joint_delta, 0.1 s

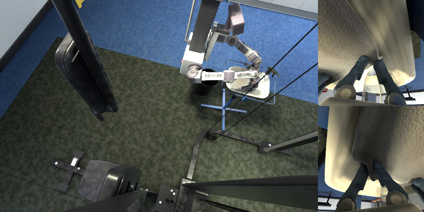R joints 113 -1 43 48 44 -40 -70, 574 -89 139, 28 17 -95, -70 71 -8, 8. L joints 111 -7 41 42 43 -43 -67, 573 55 138, 28 -17 -95, 70 71 8, 12. Torso joints 151. Base. Camera -40 -1083 1526, -9 39 -92, 96 28 3

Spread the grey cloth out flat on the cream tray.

R497506497496491509495536 L499510502504492516495532 B500500500
